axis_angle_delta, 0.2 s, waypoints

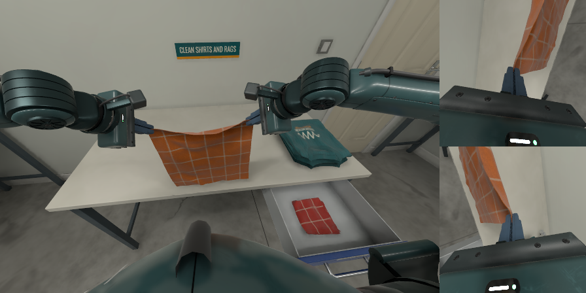R 462 -144 1144, 64 28 -71, 74 0 67, 2. L 459 146 1141, 64 -28 -72, -75 1 -67, 2. Base. Head -7 43. Camera 112 -10 1380, 73 -9 -68, -12 -99 0

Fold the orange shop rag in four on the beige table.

right position: -0.5 0.2 -1.0; rotation: 0.55 -0.83 0.08 0.1; gripper: 0.0
left position: -0.7 0.3 -0.5; rotation: 0.09 1.00 -0.02 0.1; gripper: 0.0
head: -0.1 0.0
